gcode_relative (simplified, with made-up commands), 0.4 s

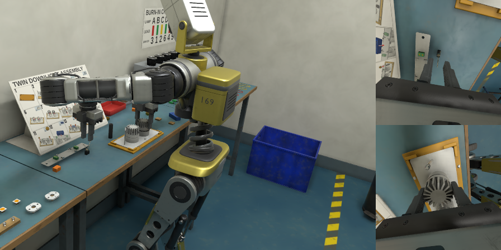R 309 -176 62, 0 0 -100, -100 5 0, 58. L 397 114 79, 0 0 -100, -100 6 0, 24. Base. Camera -421 1150 713, 33 -86 -38, -90 -41 13

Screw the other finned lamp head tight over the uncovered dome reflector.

T1 G91 G1 X0.1 Y0.3 Z-0.4 A0.0 B0.2 C0.1 S69.3
